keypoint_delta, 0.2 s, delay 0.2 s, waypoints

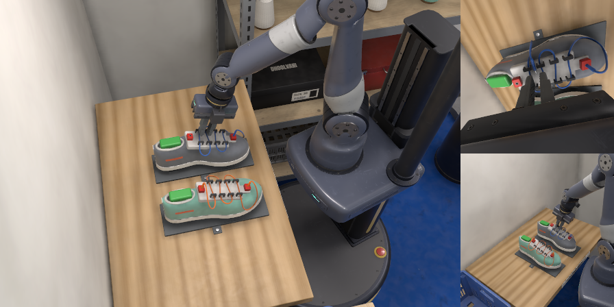R -69 1096 824, -28 96 -9, 93 29 22, 12. Base. Camera 1239, 0 83 56, 100 0 0

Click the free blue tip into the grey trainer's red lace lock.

R475518582534468389534468389 B501499500
